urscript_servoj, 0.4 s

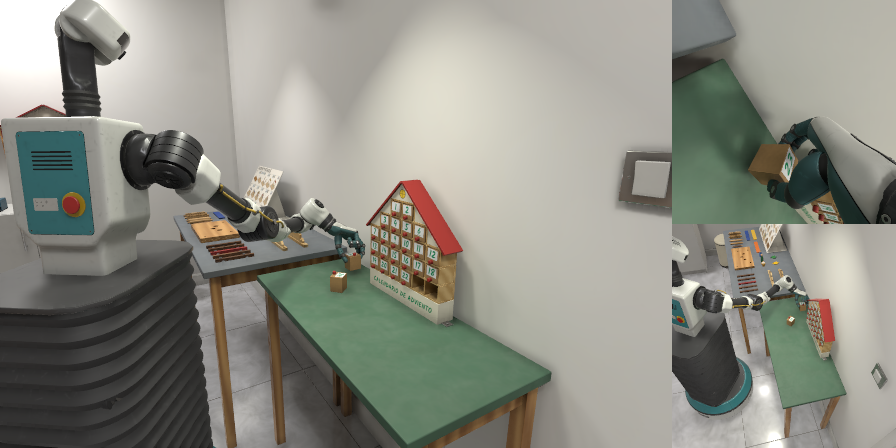R joints 51 16 36 -37 -75 42, 558 -527 57, -42 -31 -85, 57 -82 2, 41, tips 15 19 124, 23 75 125, 6 75 125, -10 40 63, -21 39 56. Torso joints 284. Base. Camera -723 -605 506, 96 10 -24, 10 -99 -2
servoj([0.8846, 0.2773, 0.6297, -0.6532, -1.3128, 0.7286])
rq_move(147)
set_thumb([0.015, 0.019, 0.124])
set_index([0.023, 0.075, 0.125])
set_middle([0.006, 0.075, 0.125])
set_ring([-0.010, 0.040, 0.063])
set_little([-0.021, 0.039, 0.056])
set_torso([0.284])
set_base([0.000, 0.000, 0.0000])

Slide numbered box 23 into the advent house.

servoj([0.7059, 0.1709, 1.1067, -0.7758, -1.5660, 0.8912])
rq_move(187)
set_thumb([0.016, 0.035, 0.121])
set_index([0.023, 0.065, 0.123])
set_middle([0.006, 0.066, 0.123])
set_ring([-0.010, 0.041, 0.058])
set_little([-0.021, 0.040, 0.053])
set_base([0.000, 0.000, 0.0001])
